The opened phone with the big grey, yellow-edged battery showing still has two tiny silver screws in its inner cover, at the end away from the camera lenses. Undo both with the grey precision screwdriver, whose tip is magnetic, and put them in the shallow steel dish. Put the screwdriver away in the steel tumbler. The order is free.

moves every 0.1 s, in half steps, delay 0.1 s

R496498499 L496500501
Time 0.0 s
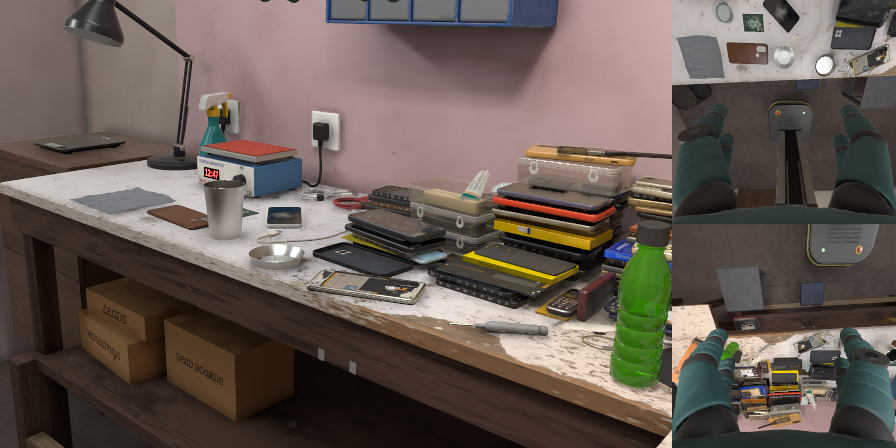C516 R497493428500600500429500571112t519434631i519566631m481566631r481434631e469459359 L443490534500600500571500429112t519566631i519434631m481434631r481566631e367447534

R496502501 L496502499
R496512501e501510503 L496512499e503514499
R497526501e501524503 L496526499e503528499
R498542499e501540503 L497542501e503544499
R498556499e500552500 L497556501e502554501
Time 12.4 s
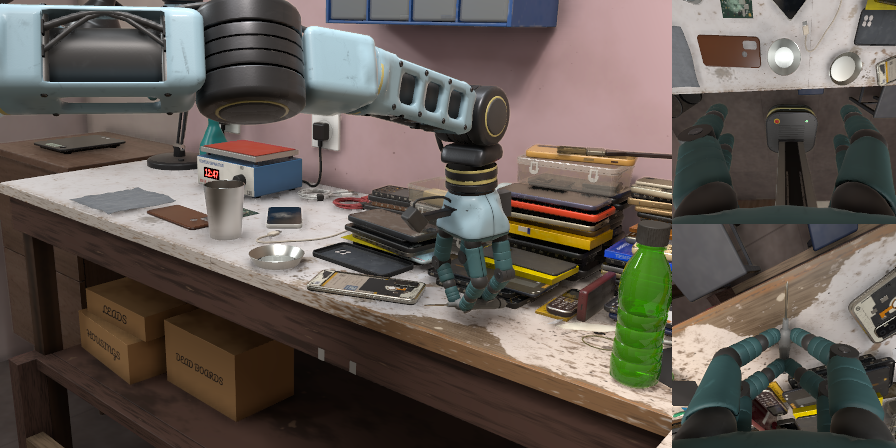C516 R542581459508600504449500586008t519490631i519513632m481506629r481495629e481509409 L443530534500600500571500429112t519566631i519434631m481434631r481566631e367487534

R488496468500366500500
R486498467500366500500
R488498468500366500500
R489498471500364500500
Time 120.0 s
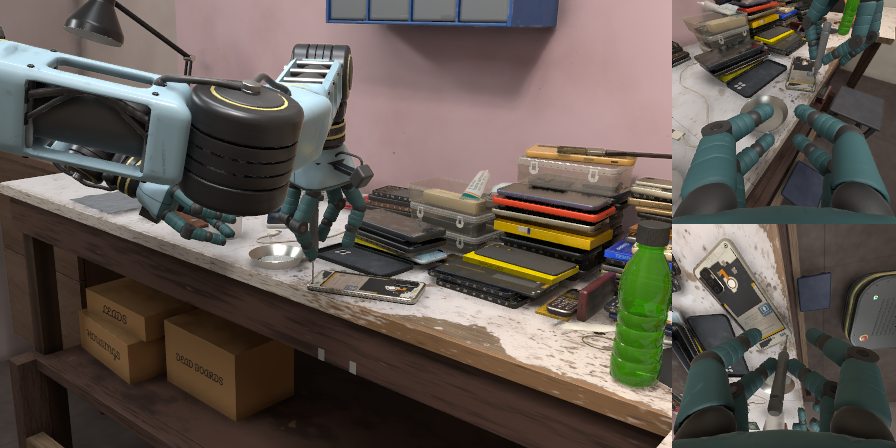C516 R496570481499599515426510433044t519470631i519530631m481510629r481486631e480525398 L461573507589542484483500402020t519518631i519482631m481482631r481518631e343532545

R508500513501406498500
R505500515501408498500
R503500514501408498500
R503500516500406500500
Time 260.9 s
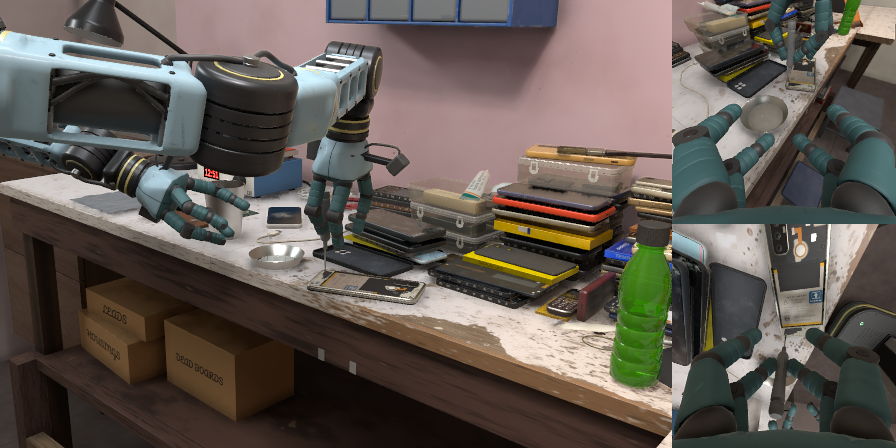C516 R501571495492599513459508409044t519470631i519530631m481509629r481486631e478521417 L461573507589542484483500402086t519552631i519449631m481482631r481518631e341538543

R502504511501424498500
R502504507501442498500
R501504504501464498500
R499504502501482498500
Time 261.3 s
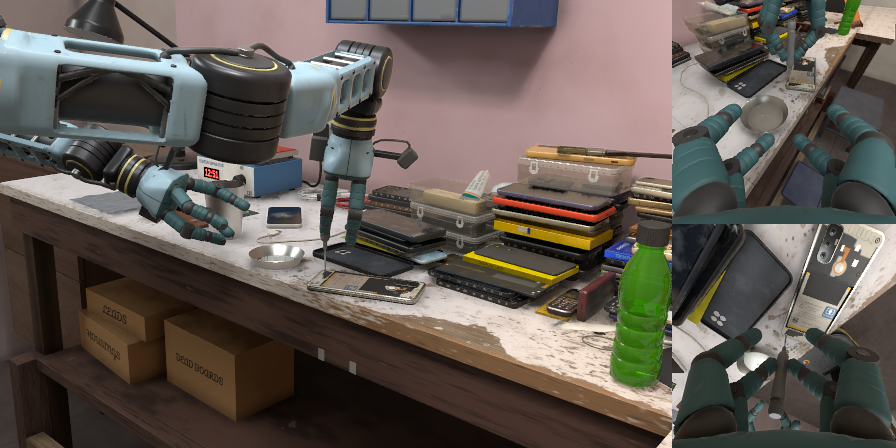C516 R502571497488599509496508400044t519470631i519530631m481509629r481486631e476520423 L461573507589542484483500402086t519552631i519449631m481482631r481518631e341538543

hold
hold
hold
hold
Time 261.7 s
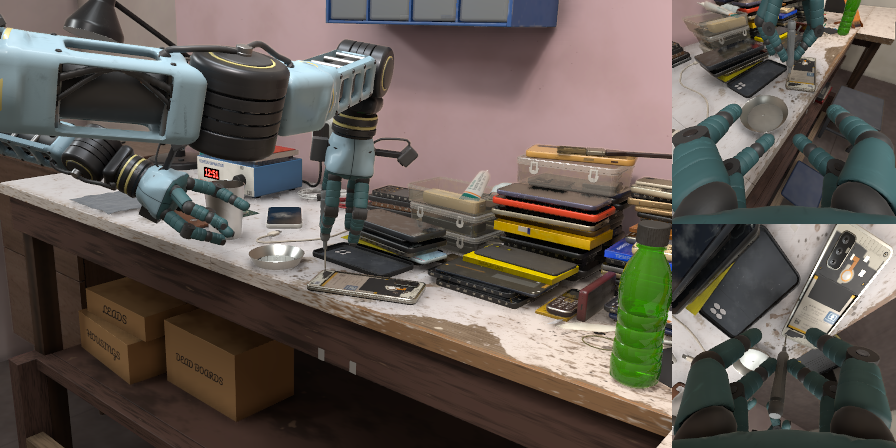C516 R502571497487599508507509401044t519470631i519530631m481509629r481486631e476520424 L461573507589542484483500402086t519552631i519449631m481482631r481518631e341538543

R500506500498490499500
R499506502498476499500
R498504506498460499500
R497504508501446498500
R497504509501438498500
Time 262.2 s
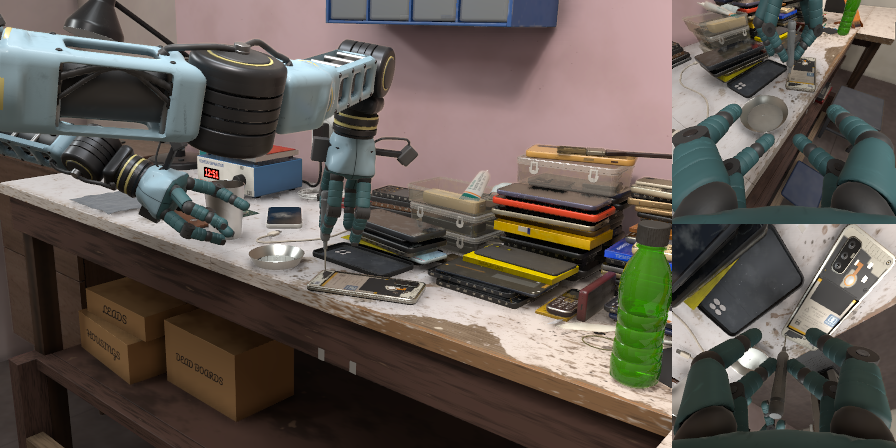C516 R502571498486599506517508402044t519470631i519530631m481509629r481486631e475519426 L461573507589542484483500402086t519552631i519449631m481482631r481518631e341538543

R497504509501434498500
R495504509501434498500
R495504509501436498500
R493504508501436498500
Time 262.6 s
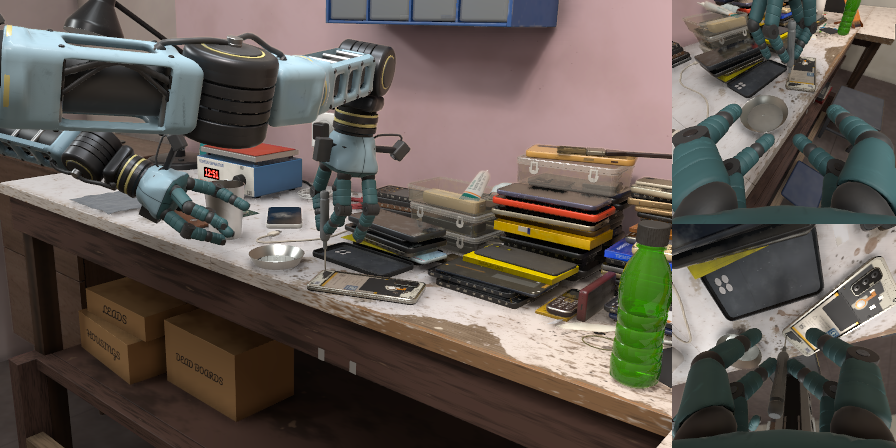C516 R501571499485599502548509413044t519470631i519530631m481509629r481486631e472518431 L461573507589542484483500402086t519552631i519449631m481482631r481518631e341538543

R494504506501438498500
R492504505499438497500
R492504505499438497500
R492504505500438500500
